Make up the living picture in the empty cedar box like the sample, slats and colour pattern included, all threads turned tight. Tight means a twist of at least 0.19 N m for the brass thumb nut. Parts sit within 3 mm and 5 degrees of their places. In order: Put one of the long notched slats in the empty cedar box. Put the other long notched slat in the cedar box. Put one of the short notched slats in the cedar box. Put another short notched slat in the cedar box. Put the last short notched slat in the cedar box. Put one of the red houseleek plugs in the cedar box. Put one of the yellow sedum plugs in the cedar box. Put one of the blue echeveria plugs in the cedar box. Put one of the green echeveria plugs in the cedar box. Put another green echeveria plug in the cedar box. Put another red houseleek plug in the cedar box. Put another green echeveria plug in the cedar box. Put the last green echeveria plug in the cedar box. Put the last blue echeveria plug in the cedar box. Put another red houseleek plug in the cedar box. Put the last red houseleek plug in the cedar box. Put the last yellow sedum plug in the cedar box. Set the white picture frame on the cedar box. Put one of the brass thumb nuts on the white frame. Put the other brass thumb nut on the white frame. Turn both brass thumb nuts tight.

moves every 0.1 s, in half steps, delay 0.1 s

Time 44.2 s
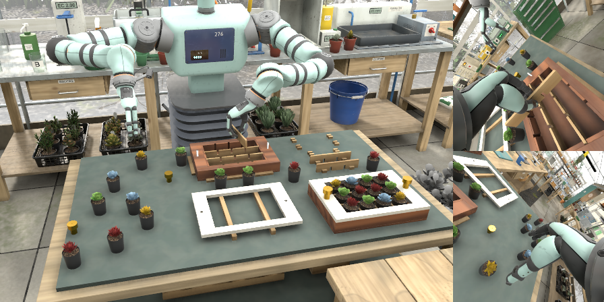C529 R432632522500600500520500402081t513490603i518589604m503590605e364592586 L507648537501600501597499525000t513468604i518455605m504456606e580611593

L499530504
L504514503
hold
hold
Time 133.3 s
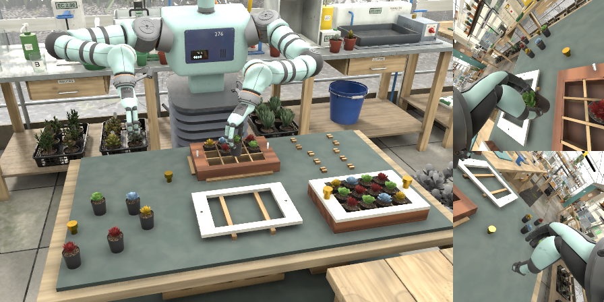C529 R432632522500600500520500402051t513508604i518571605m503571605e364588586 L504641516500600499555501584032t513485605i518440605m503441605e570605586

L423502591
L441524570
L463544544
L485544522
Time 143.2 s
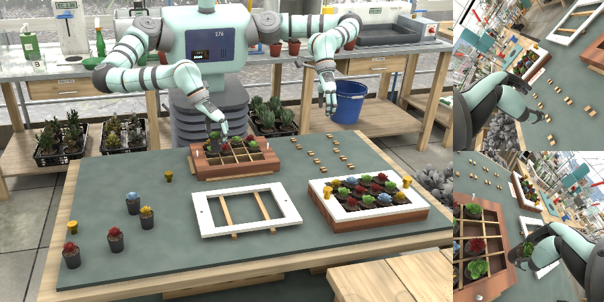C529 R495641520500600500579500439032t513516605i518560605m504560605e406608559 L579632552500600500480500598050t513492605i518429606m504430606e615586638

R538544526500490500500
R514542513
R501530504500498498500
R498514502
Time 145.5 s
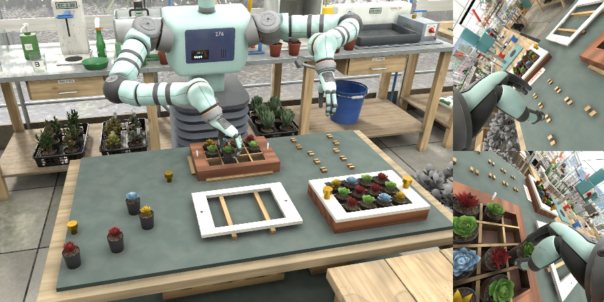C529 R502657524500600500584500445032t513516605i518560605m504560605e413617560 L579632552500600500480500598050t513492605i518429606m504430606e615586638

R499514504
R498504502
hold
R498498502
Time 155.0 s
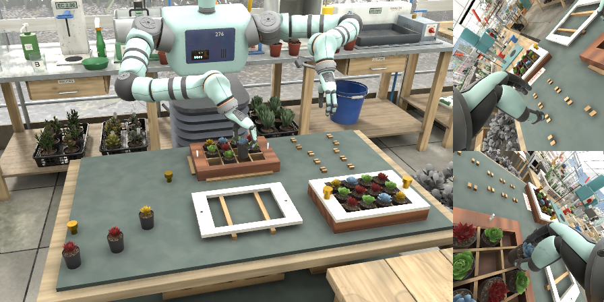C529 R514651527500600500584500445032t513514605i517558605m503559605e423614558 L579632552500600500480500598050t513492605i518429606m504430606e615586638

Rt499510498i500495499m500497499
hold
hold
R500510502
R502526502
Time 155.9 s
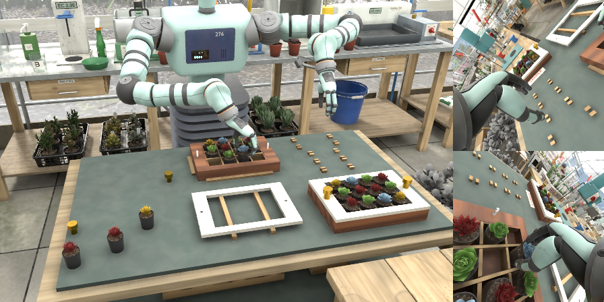C529 R514658527500600500584500445032t512515604i518558605m503560605e423619560 L579632552500600500480500598050t513492605i518429606m504430606e615586638

hold
Rt502510499
hold
hold
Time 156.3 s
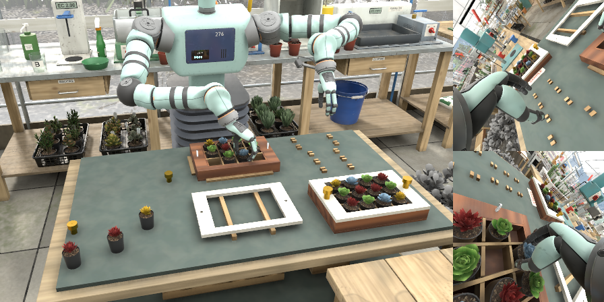C529 R514660527500600500584500445032t512515604i518558605m503559605e423620560 L579632552500600500480500598050t513492605i518429606m504430606e615586638

R498498502t500505499i500497499m500498499 L506504491
R498500502t499500500i500499500m500500501 L515512478
Rt499499500i500501500m500501500 L529522459
R498498502t499499500i500502500m500502500 L540530441
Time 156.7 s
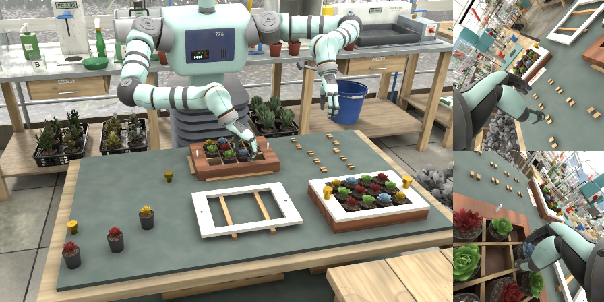C529 R514661527500600500584500445033t512514605i518559605m503560605e423620560 L581634550500600500480500598050t513492605i518429606m504430606e615587637

Rt500498500i500503500m500503500 L540532441
Rt500497500i500504500m500504500 L534526450
R498496502t500492500i500513500m500511500 L524516464
R498492502t501489499i500517499m500516499 L512506480
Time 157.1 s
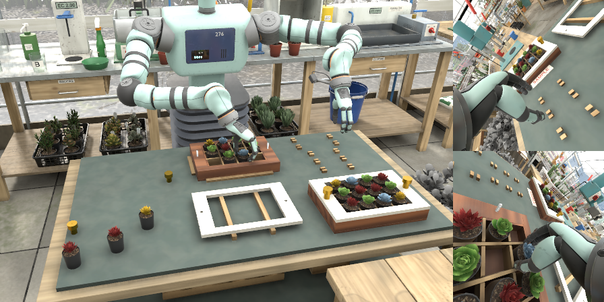C529 R514661527500600500584500445037t512512605i518561605m503562605e423620560 L590641538500600501480499598050t513492605i518429606m504430606e613594630

R498478502t501493500i500513499m500515499 L505500493
R497458504500502500500t501499500i500504500m500505500
R492434500i500499500m500498500 L498496502
R479422492500506500500t500502500
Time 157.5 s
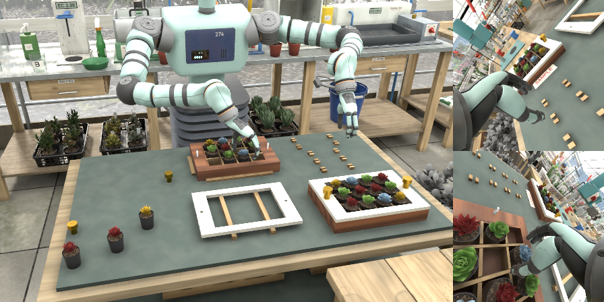C529 R514656527500600500583500445061t513503605i518576605m503578605e423617559 L592643535500600500480500598050t513492605i518429606m504430606e612596628

R447440471500514498500i500498500
R413466454500524498500
R398484447500528500500
R397492445502528500500
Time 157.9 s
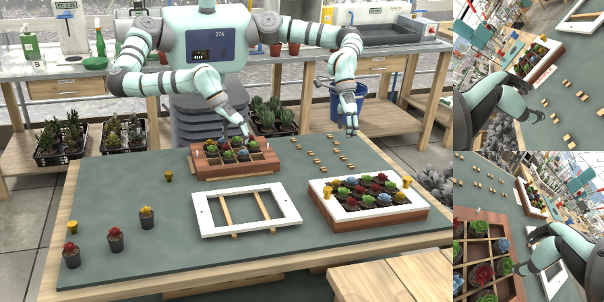C529 R504644521501600500577499436057t513505605i518574605m503574605e415611558 L592643535500600500480500598050t513492605i518429606m504430606e612596628

R397494445500528500500
R397496445500530502500
R399496445500530502500
R399494445500528500500
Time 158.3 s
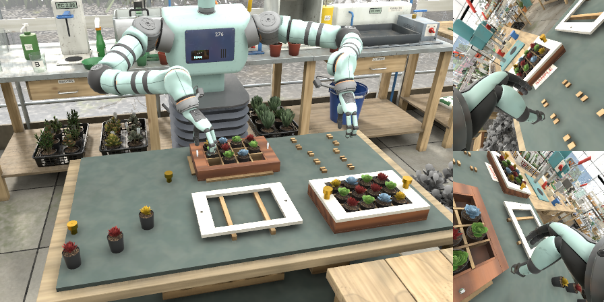C529 R481643508500600500561500421057t513505605i518573605m503574605e401608561 L592643535500600500480500598050t513492605i518429606m504430606e612596628

R397496445500528500500
R397494445500530502500
R399496445500530502500
R403496446498528502500
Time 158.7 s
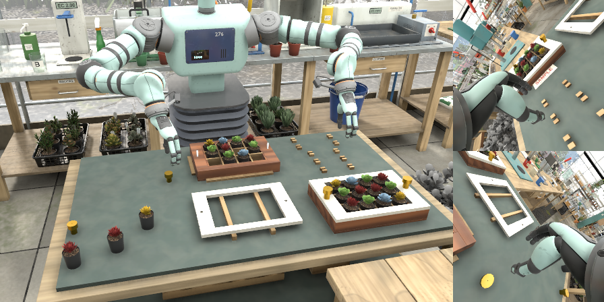C529 R462643497501600501545500411057t513505605i518573605m503574605e392606564 L592643535500600500480500598050t513492605i518429606m504430606e612596628

R412494452498524500500
R426494463500520500500
R450496476500516502500
R470496486498510502500
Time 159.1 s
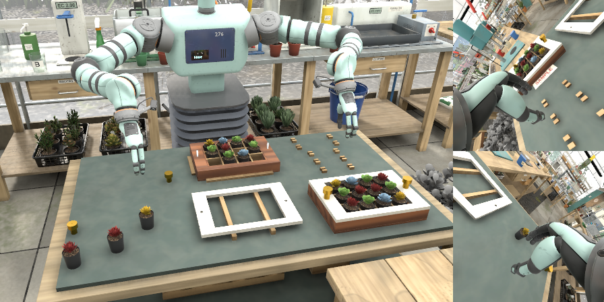C529 R440643484501600501525501403057t513505605i518573605m503574605e388604565 L592643535500600500480500598050t513492605i518429606m504430606e612596628

R487496495
hold
R500496502
hold
hold
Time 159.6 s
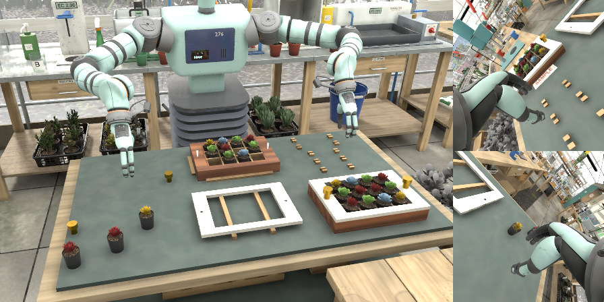C529 R436642482500600500520500402057t513505605i518573605m503574605e388604566 L592643535500600500480500598050t513492605i518429606m504430606e612596628

hold
R502496502
hold
R502498502
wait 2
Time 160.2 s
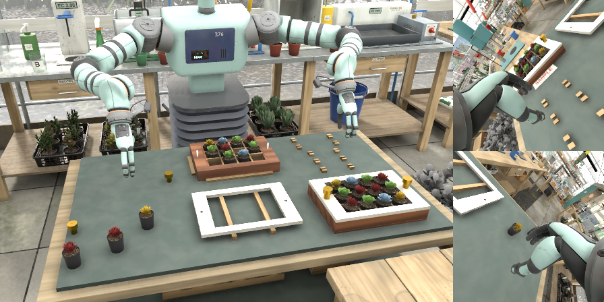C529 R436642481500600500520500402057t513505605i518573605m503574605e388604565 L592643535500600500480500598050t513492605i518429606m504430606e612596628

hold
B504499500
B514495499
B528489499
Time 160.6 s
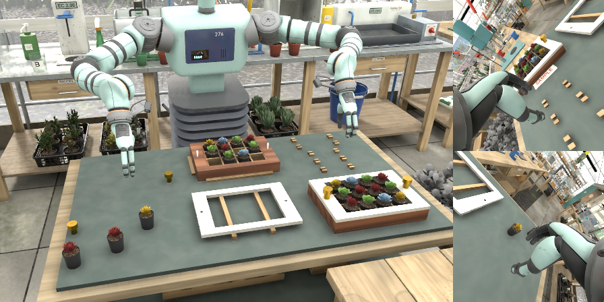C529 R436642481500600499520499402057t513505605i518573605m503574605e388604565 L592642534500600499480501598050t513492605i518429606m504430606e612596627

L496502491502500500500 B540485499
B547482498
B547482497
B542484498
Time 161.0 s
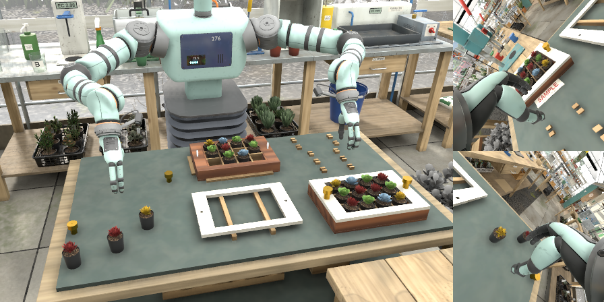C529 R432643461500600500520500402057t513505605i518573605m503574605e386604548 L588643513500600500480500598050t513492605i518429606m504430606e609596609

B531488499
B517493500
hold
hold
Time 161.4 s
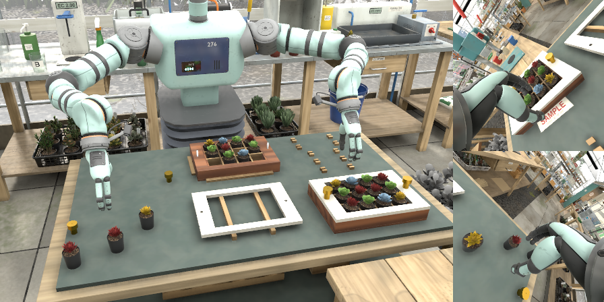C529 R429643449500600500520500402057t513505605i518573605m503574605e381604534 L585643500500600500481500598050t513492605i518429606m504430606e607595595

hold
hold
hold
hold
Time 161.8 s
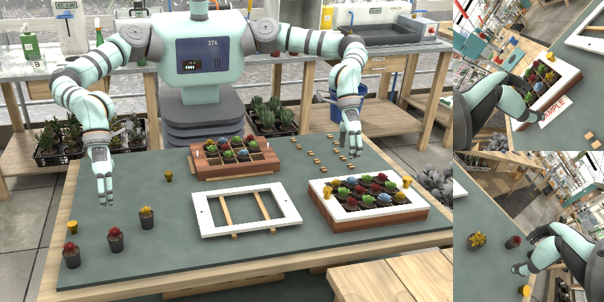C529 R430642451500600500520500402057t513505605i518573605m503574605e382604534 L586642502500600500481500598050t513492605i518429606m504430606e607596595

hold
hold
hold
hold
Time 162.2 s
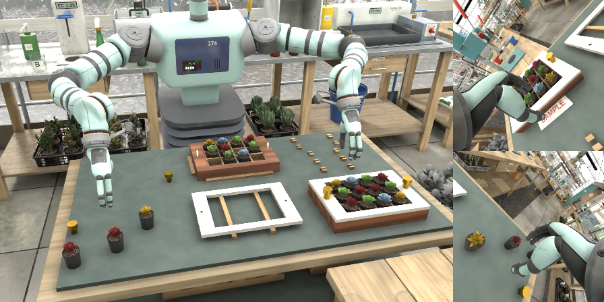C529 R429642450500600500520500402057t513505605i518573605m503574605e382604534 L586642502500600500481500598050t513492605i518429606m504430606e607596595

hold
R500496500 L500496500
R500494502e501508494 L500494502e501508496
R499494504e497512493 Le503512494
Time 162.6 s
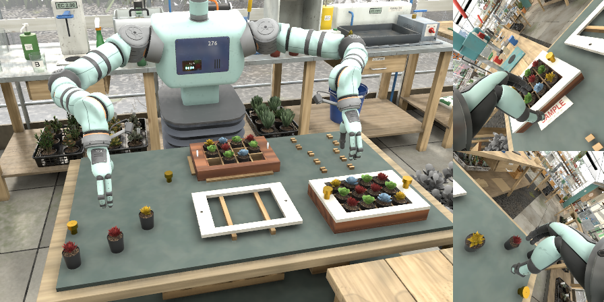C529 R430642450500600500520500402057t513505605i518573605m503574605e382604534 L586642501500600500481500598050t513492605i518429606m504430606e607596595

Re496516491 Le503514494
R500492502e498516491 L500492502e505514495
Re496520489 Le505518495
Re496522489 Le505520493
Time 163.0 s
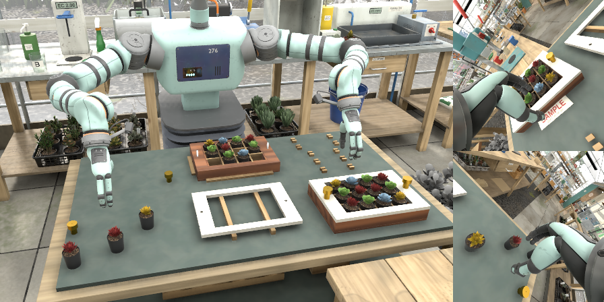C529 R429642450500600500520500402057t513505605i518573605m503574605e381607533 L586642502500600500481500598050t513492605i518429606m504430606e608598595

Re494524487 Le505522493
Re497524485 Le505524493
Re497526485 Le506526491
Re497526485 Le504526491
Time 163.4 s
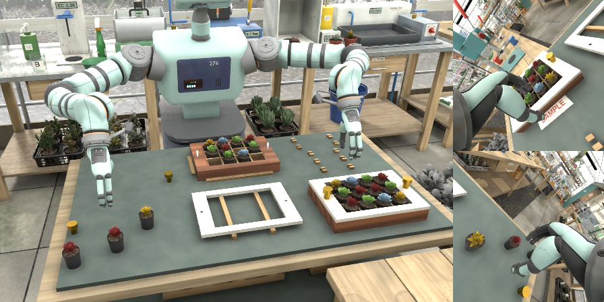C529 R430642450500600500520500402057t513505605i518573605m503574605e379612531 L586642502500600500481500598050t513492605i518429606m504430606e609603594

Re497528483 Le504528491
Re499528484 Le504530489
Re499528484 Le502530488
Re501528484 Le502528488
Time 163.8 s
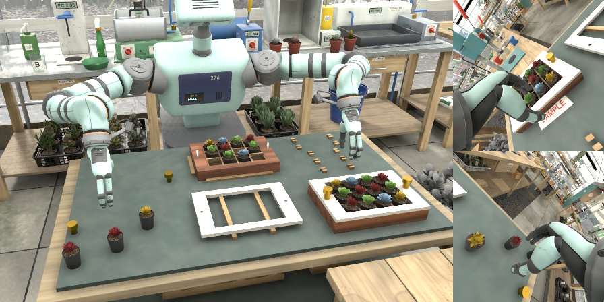C529 R429642450500600500520500402057t513505605i518573605m503574605e378618528 L586642502500600500481500598050t513492605i518429606m504430606e611608593

R499496504e503526484 Le503530486
R500496502e503522486 L500498502e502526488
R500498502e503522486 Le500524488
R500500502e502520490
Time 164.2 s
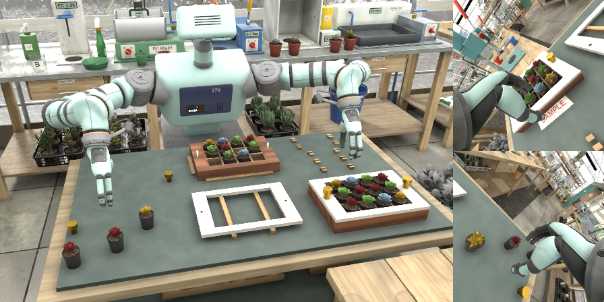C529 R429642450500600500520500402057t513505605i518573605m503574605e377623525 L586642502500600500481500598050t513492605i518429606m504430606e611613592

R500500502e504514491 L500498502
Re505510493
hold
hold
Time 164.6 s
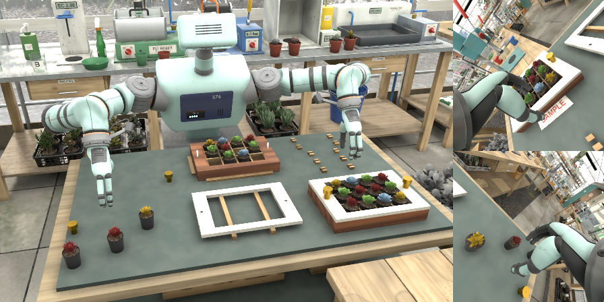C529 R430642450500600499520499402057t513505605i518573605m503574605e377625524 L586642502500600500481500598050t513492605i518429606m504430606e612616591

hold
hold
hold
R505506487500492500500t500499500i500501500m500501500
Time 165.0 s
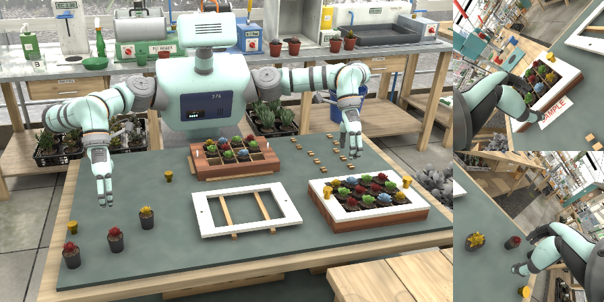C529 R430642450500600500520500402057t513505605i518573605m503574605e377625524 L586642502500600500481500598050t513492605i518429606m504430606e611616591

R510514467500482500500
R516524448500472500500
R520530439500468500500
R517524452500474500500
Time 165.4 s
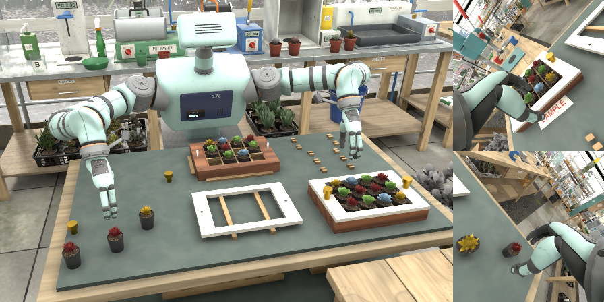C529 R432646441500600501535500406058t513504605i518574605m503575605e382629520 L586642502500600500481500598050t513492605i518429606m504430606e611616591

R512514472498484500500
R504504489498492500500
hold
hold
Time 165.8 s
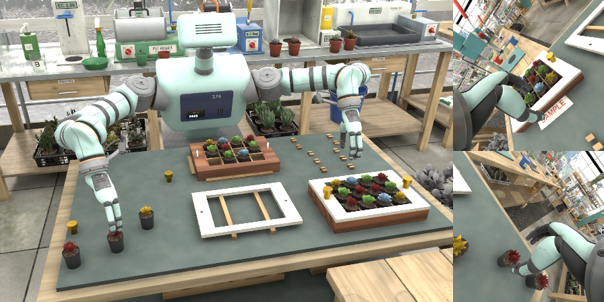C529 R435650435500600501545500411058t513504605i518574605m503575605e389631516 L586642502500600500481500598050t513492605i518429606m504430606e612616591

hold
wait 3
R498496502
hold
hold
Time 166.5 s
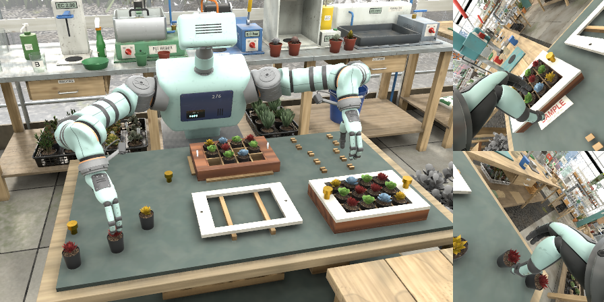C529 R434650435500600500545500411058t513504605i518574605m503575605e389631515 L586642502500600500481500598050t513492605i518429606m504430606e611616591

hold
R499512504t500505500i500494500m500495500
R499530506
R497540506i500494500m500495500
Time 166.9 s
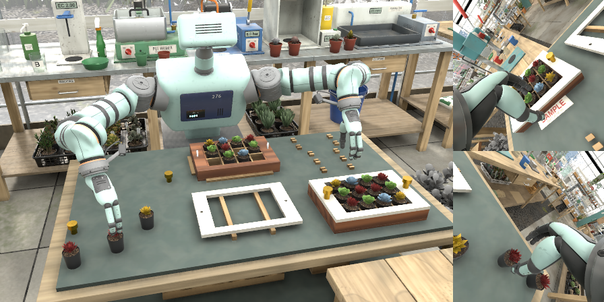C529 R434652435500600500545500411053t513506605i518571605m503573605e389632516 L586642502500600500481500598050t513492605i518429606m504430606e611616591

R497544506498500502500t500504500i500495500m500495500
R499538506t500504500i500495500m500495500
R499526506t500504500i500495500m500495500
R499512504t500504500i500495500m500495500
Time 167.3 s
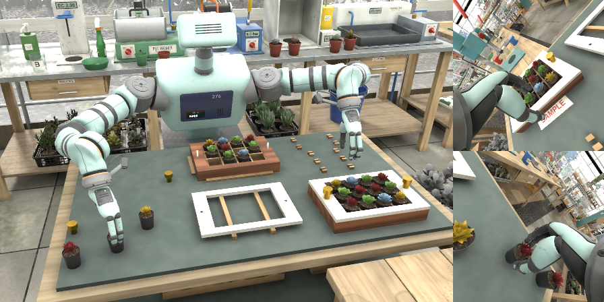C529 R434661436499600499545500411042t513511605i518565605m503566605e387637517 L586642502500600500481500598050t513492605i518429606m504430606e611616591

Rt500504500i500496500m500495500
R500498502t500504500i500496500m500496500
Rt500504500i500496500m500496500
Rt500499500i500501500m500496500
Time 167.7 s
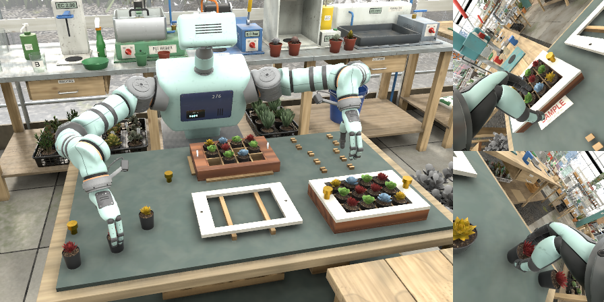C529 R434662436499600499545500411034t513514605i518560605m503560605e386638518 L586642502500600500481500598050t513492605i518429606m504430606e611616591

Rm500496500
Rt500504500i500498500m500501500
R500494502t500510499i500494500m500500499
R500480502t500507499i500496500m500501500
R500460502i500496499m500498500
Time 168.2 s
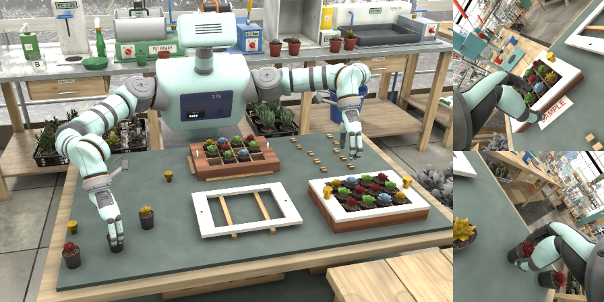C529 R434662436499600500545500411033t512515605i518560606m503560605e387638517 L586643502500600500481500598050t513492605i518429606m504430606e612616591

R497438504t501505499
R503422507t501506499i500495499m500497499
R519420528500496498500t501507499
R537432552500492500500
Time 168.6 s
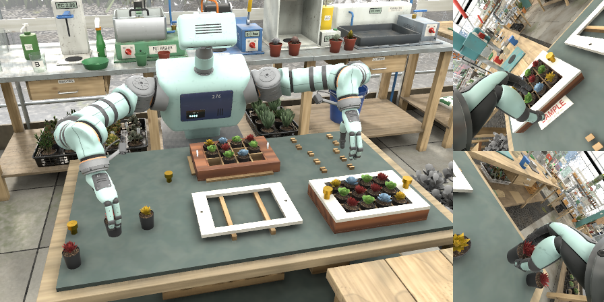C529 R435648437500600499545500411032t513515604i518560605m503560605e388632516 L586642502500600500481500598050t513492605i518429606m504430606e612616591

R553460573500490500500i499495499
R567484588500488500500t501508499i499494499
R569496595502486500500t501509499
R573500597502484498500
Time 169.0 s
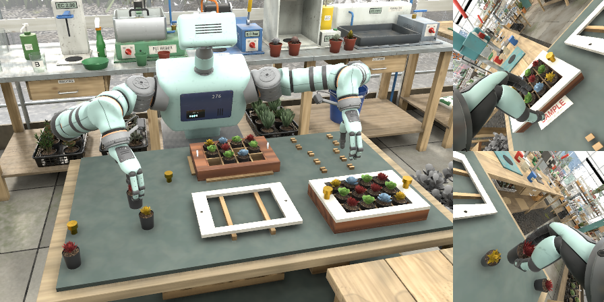C529 R447641453499600499552499415032t513515604i518560605m503559605e385628518 L586643502500600500481500598050t513492605i518429606m504430606e611616591

R573498597502484498500
R573498597502486498500
R571498595502486500500
R573498595502486500500
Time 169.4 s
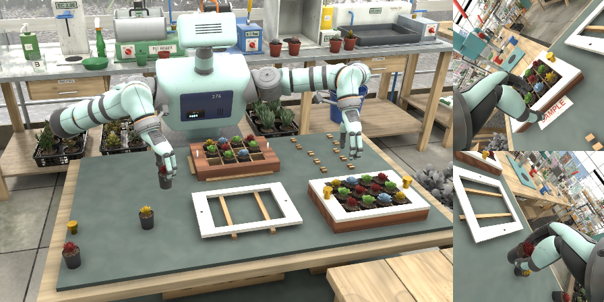C529 R463641474499600499561499421032t513515605i518560606m503560605e384626518 L586643502500600500481500598050t513492605i518429606m504430606e611616591

R573498597502486498500
R573498597502484498500
R571496597500484498500
R571496597500486498500
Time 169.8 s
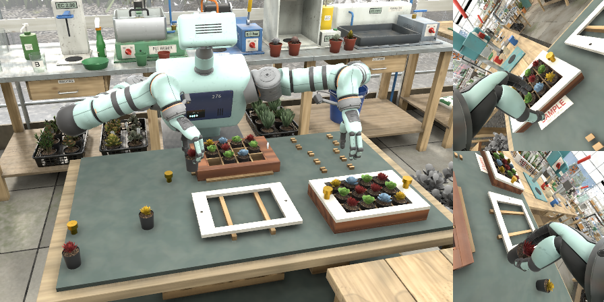C529 R479641495499600499569500428032t513516605i518560606m503560605e391623515 L586643502500600500481500598050t513492605i518429606m504430606e611616591

R573498597502486498500
R573498597502486498500e578484476
R571498597502486500500e585482480
R569496595502484500500
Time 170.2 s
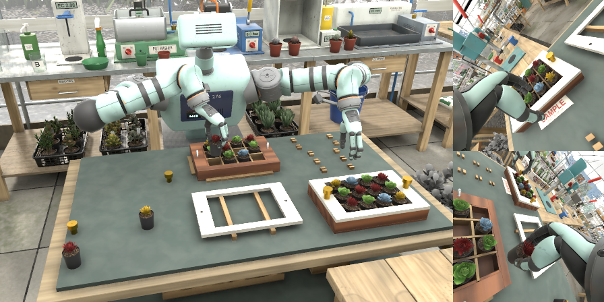C529 R493641513500600499575499434032t513516605i518560606m503560605e405617510 L586643502500600500481500598050t513492605i518429606m504430606e611616591

R569496595500486498500
R566502590500486498500
R546524566500490498500
R525546539502494498500e542536494
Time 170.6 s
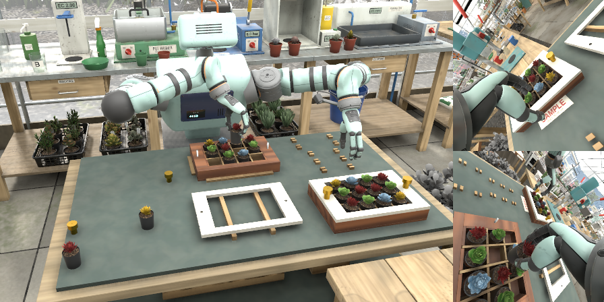C529 R509642535499600499583500444032t513516605i518560606m503560605e426610509 L586643502500600500481500598050t513492605i518429606m504430606e611616591

R509544518t500509499e518544491
R501528504e505532495
R498512502
L497496504
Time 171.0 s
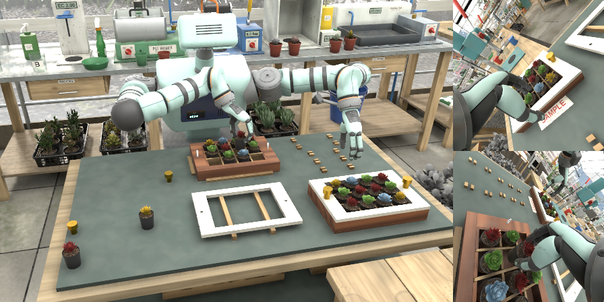C529 R512651538500600500584500445032t513516605i518560606m503560605e432616508 L586643501500600500481500598050t513492605i518429606m504430606e611616591

hold
R498496502
hold
hold
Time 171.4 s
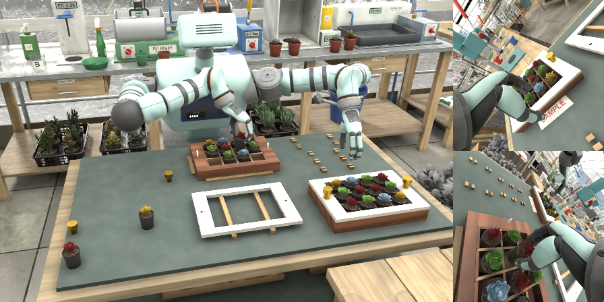C529 R512651539500600500584500445032t513516605i518560606m503560605e432616508 L586643502500600500481500598050t513492605i518429606m504430606e611616591

hold
R498512502
R498526500
R498532500
R498534500
